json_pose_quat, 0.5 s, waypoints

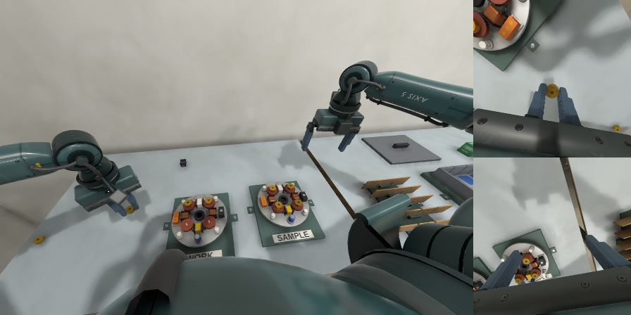R 379 -432 976, 1 1 -100, -36 -93 -1, 110. L 423 169 898, 0 1 -100, -31 95 1, 21. Base. Camera 107 -30 1296, 69 -26 -68, -35 -94 0
{"right": {"position": [0.379, -0.432, 0.976], "rotation": [0.006, -0.983, 0.184, -0.002], "gripper": 0.110}, "left": {"position": [0.423, 0.169, 0.898], "rotation": [0.002, -0.157, 0.988, 0.004], "gripper": 0.021}, "base": [0.000, 0.000, 0.000]}

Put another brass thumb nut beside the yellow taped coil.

{"left": {"position": [0.355, 0.055, 0.901], "rotation": [0.000, -0.509, 0.861, 0.000], "gripper": 0.017}}
